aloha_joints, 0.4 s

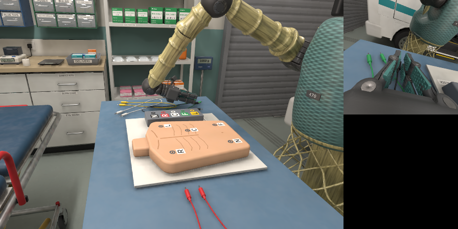R joints 117 -2 -28 95 6 -99 -24, 530 -404 51, -94 17 -30, 18 98 0, 11. Torso joints 563. Base. Camera 1009 590 435, -32 -86 -40, -94 33 3
[2.046, -0.034, -0.481, 1.656, 0.109, -1.729, -0.414, 0.09, 0.563, 0.000, 0.000, 0.000]

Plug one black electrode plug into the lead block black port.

[2.245, -0.132, -0.462, 1.743, 0.022, -1.573, -0.509, 0.00, 0.563, 0.000, 0.000, 0.000]
